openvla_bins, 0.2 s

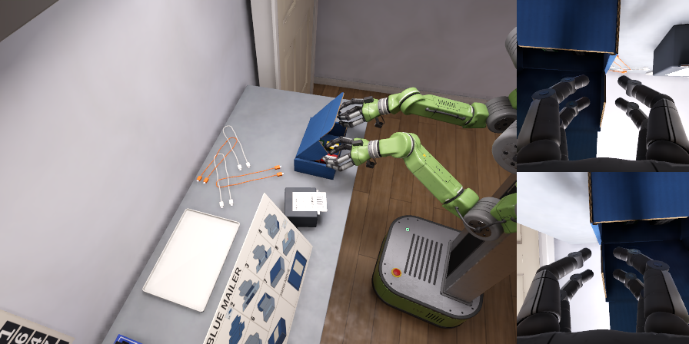R 329 -225 1287, -79 8 61, -36 74 -56, 30, tips 18 -23 147, 18 23 147, -18 23 146, -18 -23 147. L 255 -60 1171, -79 9 60, -31 79 -53, 40, tips 19 28 147, 18 -28 146, -18 -28 146, -18 28 146. Base. Camera 1036, -9 -61 -79

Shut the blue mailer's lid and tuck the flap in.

142 123 119 127 131 128 62 128 128 128 128 128 128 128 128 128 128 128 128 140 127 116 126 129 128 81 128 128 128 128 128 128 128 128 128 128 128 128 128 128 128
